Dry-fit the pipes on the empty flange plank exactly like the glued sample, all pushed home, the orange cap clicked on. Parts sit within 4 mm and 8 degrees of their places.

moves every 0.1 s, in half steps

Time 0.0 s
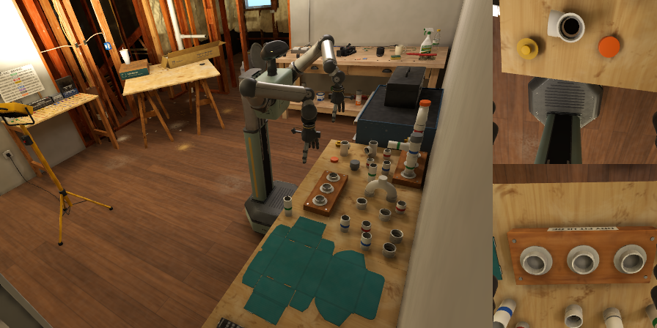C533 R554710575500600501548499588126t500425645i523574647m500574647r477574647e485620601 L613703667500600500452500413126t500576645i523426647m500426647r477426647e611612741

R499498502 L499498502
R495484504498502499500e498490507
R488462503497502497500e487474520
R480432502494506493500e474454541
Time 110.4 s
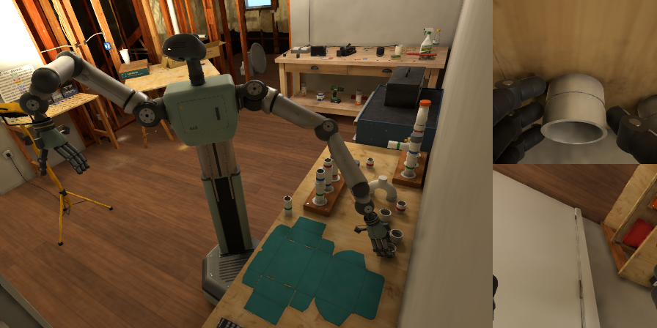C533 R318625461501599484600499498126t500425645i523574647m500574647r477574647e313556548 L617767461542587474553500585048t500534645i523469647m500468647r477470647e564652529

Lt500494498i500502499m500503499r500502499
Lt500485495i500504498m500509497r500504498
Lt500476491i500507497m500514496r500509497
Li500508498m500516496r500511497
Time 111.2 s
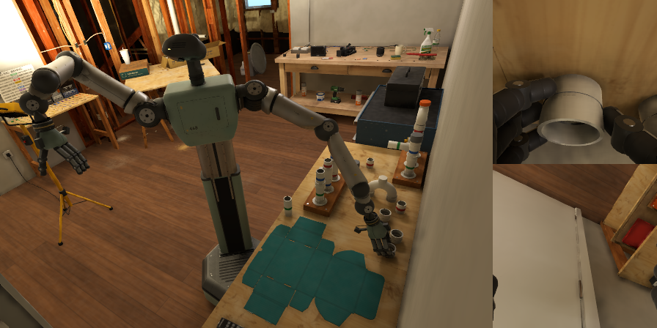C533 R318625461501599484600499498126t500425645i523574647m500574647r477574647e313556548 L617767461542587474553500585045t500529644i523476645m500467647r477473646e564651529

L497450518
L495434549500504500500
L488428580500508500500
L487430599500510500500
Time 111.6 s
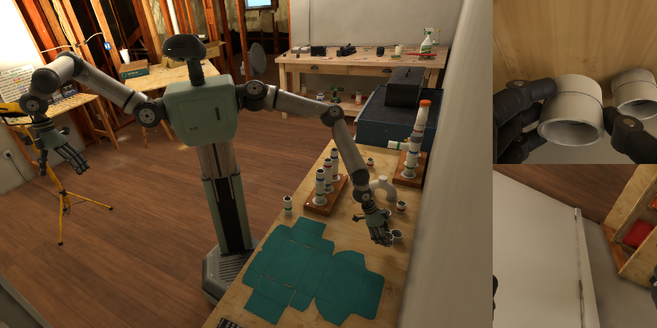C533 R318625460501599484600499498126t500425645i523574647m500574647r477574647e313556549 L615755470542587473555500583045t500529644i523477645m500467647r477473646e573639543

L484438602501510502500
L485454579501508502500
L489468555501506502500
L493484527
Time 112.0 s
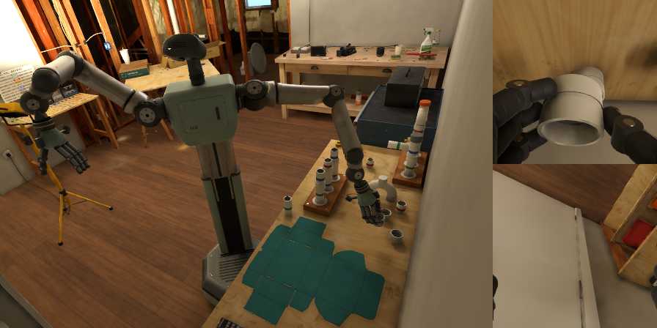C533 R318625461501599484600499497126t500425645i523574647m500574647r477574647e313556548 L612744487539587470560500580045t500529644i523477645m500467647r477473646e578628562

hold
hold
hold
hold
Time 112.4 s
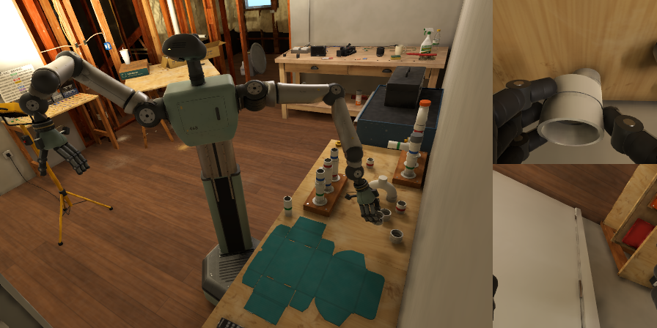C533 R318625460501599484600499498126t500425645i523574647m500574647r477574647e313556548 L612744488539587470560500580045t500529644i523477645m500467647r477473646e578627563

hold
L499496504
L499498504
hold
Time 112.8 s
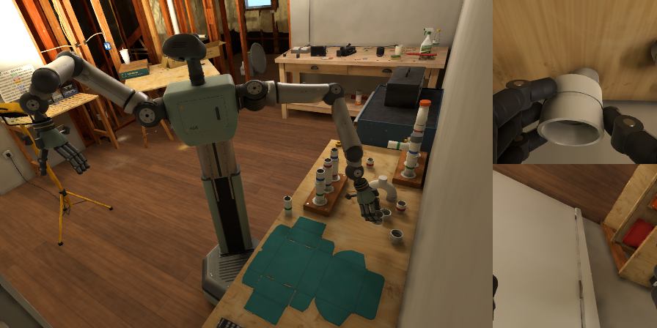C533 R318625461501599484600499498126t500425645i523574647m500574647r477574647e313556548 L612744488539587470560500580045t500529644i523477645m500467647r477473646e578627563

L501498502
hold
hold
B501499504
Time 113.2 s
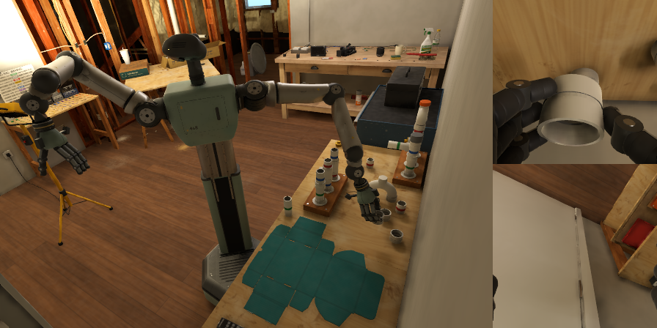C533 R318625461501599484600499498126t500425645i523574647m500574647r477574647e313556548 L612744488539587470560500580045t500529644i523477645m500467647r477473646e578627563

B504495517
B509490535
B513486551
B516484560
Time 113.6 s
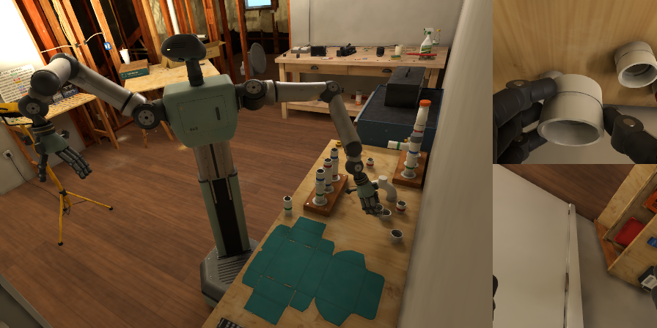C533 R327625447502599484600499507126t500425645i523574647m500574647r477574647e313556533 L616744502541587474552500585045t500529644i523477645m500467647r477473646e576627573

B517483563
B516484560
B513486551
B509490536
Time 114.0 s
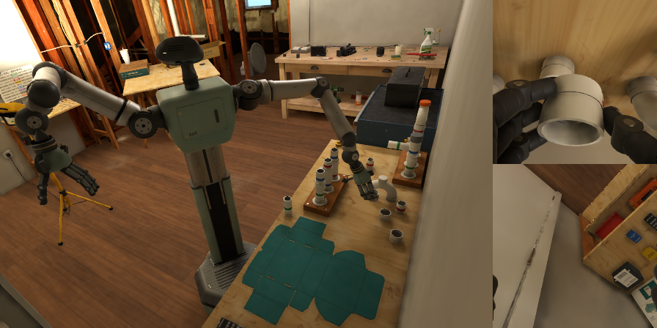C533 R345625422505599485597499524126t500425645i523574647m500574647r477574647e317556506 L620744527545587482537500593045t500529644i523477645m500467647r477473646e568627591

B504496518
hold
hold
hold
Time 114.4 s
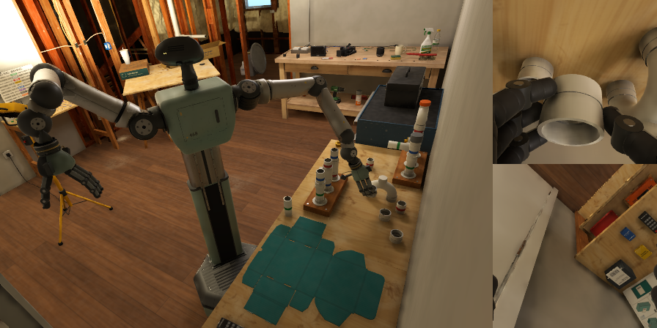C533 R349625419506599485596499527126t500425645i523574647m500574647r477574647e318556501 L621744533546587483534500594045t500529644i523477645m500467647r477473646e566627594

hold
L497498497
hold
hold
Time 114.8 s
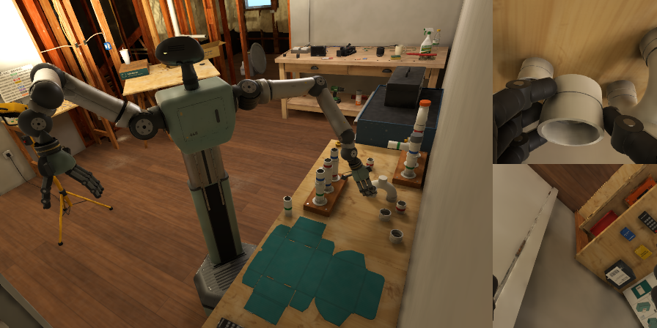C533 R349625419506599485596499527126t500425645i523574647m500574647r477574647e318556501 L621744533546587483534500594045t500529644i523477645m500467647r477473646e566627594

hold
hold
L504484520500502500500
L509468539500504500500
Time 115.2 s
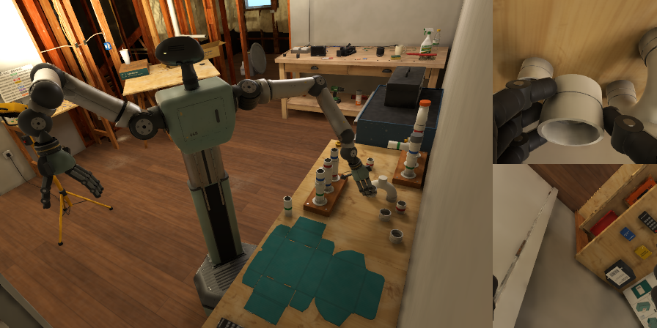C533 R349625419506599485596499527126t500425645i523574647m500574647r477574647e318556501 L621743534546587483534500594045t500529644i523477645m500467647r477473646e566626595

L510448564500506500500
L503434582499508502500t500477493
L488424595499510502500
L471422594498510501500
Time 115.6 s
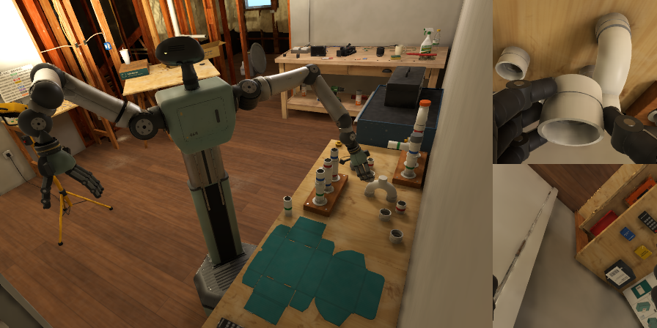C533 R349625419506599485596499527126t500425645i523574647m500574647r477574647e318556501 L621730550544588480540501592045t500530644i523477645m500467647r477473646e560614611

L455422590500510500500
L443424585501510502500e430432582
L436426581501510502500
L434426581501508502500
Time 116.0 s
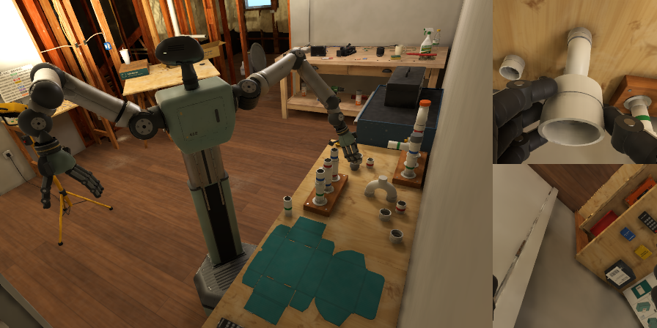C533 R349625419506599485596499527126t500425645i523574647m500574647r477574647e318556501 L610714568542588477546501589045t500530644i523477645m500467647r477473646e545599628

L432428582499508502500
L432436582499510502500
L432462582501510502500e410454542
L438492574500508500500
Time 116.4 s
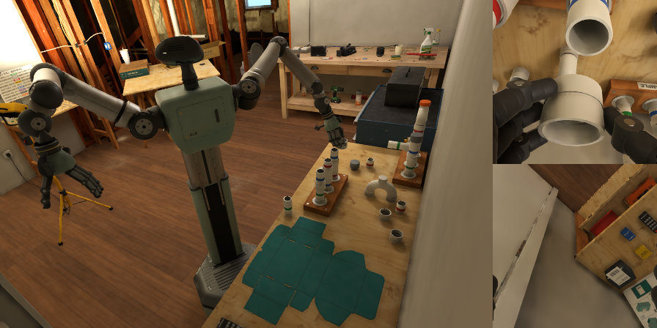C533 R349625419506599485596499527126t500425645i523574647m500574647r477574647e318556501 L595701586539588475552501585045t500530644i523477645m500467647r477473646e525585639

L461522546498506501500
L487538520
L499530504501500502500
hold
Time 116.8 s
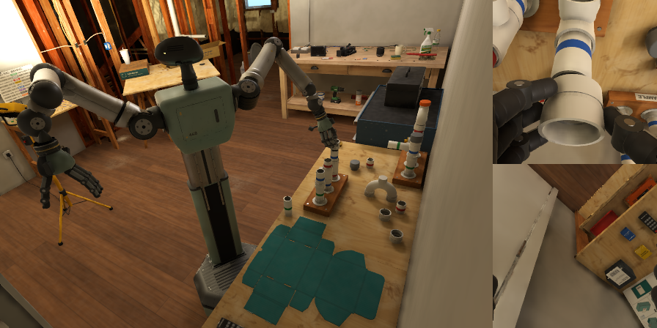C533 R348625419506599485596499527126t500425645i523574647m500574647r477574647e318556501 L590707592539588473554502584045t500530644i523477645m500467647r477473646e522587641

L500500500
hold
L496498501
hold
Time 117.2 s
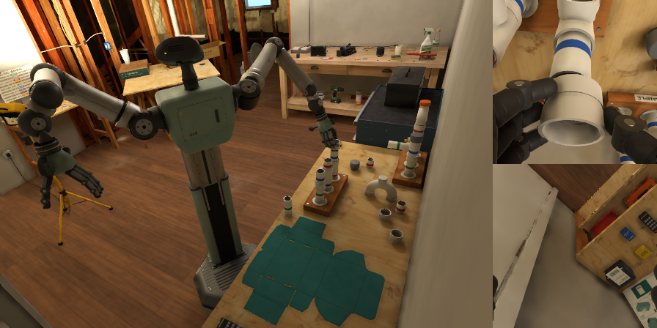C533 R349625419506599485596499527126t500425645i523574647m500574647r477574647e318556501 L590707592538588473554502584045t500530644i523477645m500467647r477473646e522587641

hold
L499500498
hold
hold
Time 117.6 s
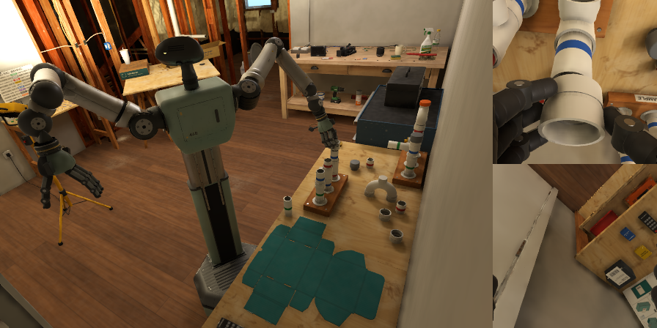C533 R349625419506599485596499527126t500425645i523574647m500574647r477574647e318556501 L590707591538588473554502584045t500530644i523477645m500467647r477473646e522587641

hold
L498500501
L498502499
L496506495502500501500
L496508495503500503500
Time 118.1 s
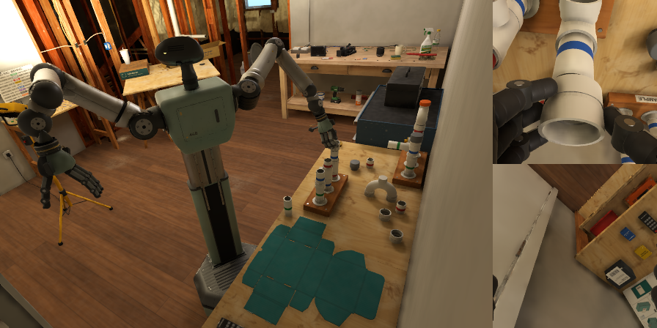C533 R349625419506599485596499527126t500425645i523574647m500574647r477574647e318556501 L589708591538589474554502584045t500530644i523477645m500467647r477473646e523587641

L499508498
L500508500
L498510501
L499510502
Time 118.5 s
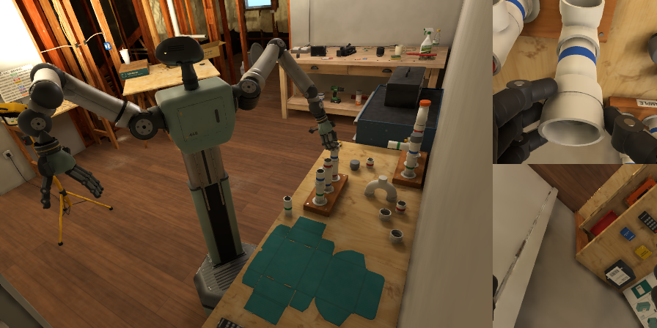C533 R349625419506599485596499527126t500425645i523574647m500574647r477574647e318556501 L589710590537589474554502584045t500530644i523477645m500467647r477473646e525588640

L499510502
L499510502
L498510501
L498510501
